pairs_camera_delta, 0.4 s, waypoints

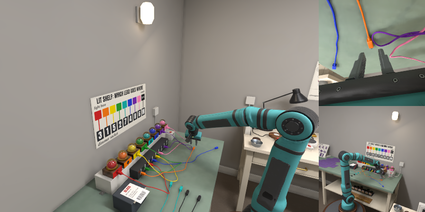R 260 280 1239, 17 74 65, -91 -13 38, 30. Camera 681, 1 -96 -29

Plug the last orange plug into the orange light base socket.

position x=+12 y=+15 z=+29 rotation rx=-0.4 ry=+1.1 rz=+0.7 grip=-10
